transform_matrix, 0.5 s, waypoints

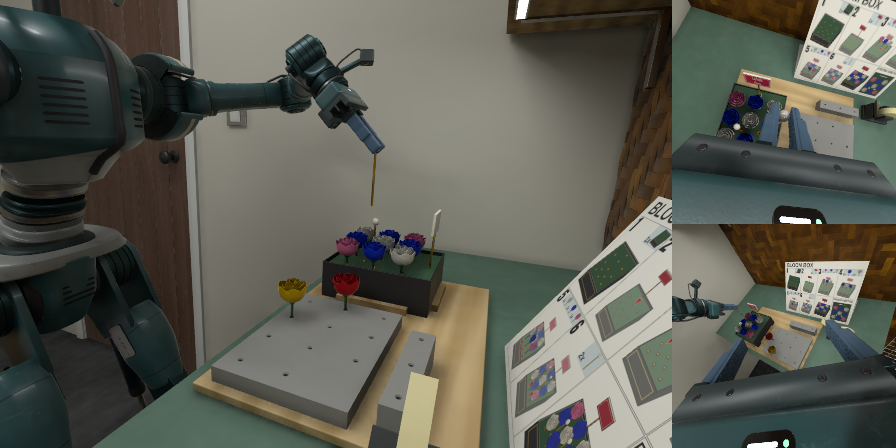R 397 -232 493, 69 52 -50, 54 -83 -12, 110. L 542 189 312, 68 -4 -73, -6 -100 0, 15. Base. Camera 689 -475 322, -30 93 -23, 95 32 4
right matrix: 0.478 0.540 0.693 0.397 0.182 -0.832 0.523 -0.232 0.859 -0.125 -0.496 0.493; gripper: 0.110
left matrix: 0.728 -0.059 0.683 0.542 -0.040 -0.998 -0.044 0.189 0.684 0.005 -0.729 0.312; gripper: 0.015
base: 0.000 0.000 0.000

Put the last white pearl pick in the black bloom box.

right matrix: 0.479 0.539 0.693 0.397 0.182 -0.833 0.522 -0.232 0.859 -0.124 -0.497 0.492
left matrix: 0.735 -0.018 0.678 0.526 -0.012 -1.000 -0.014 0.231 0.678 0.002 -0.735 0.220; gripper: 0.012
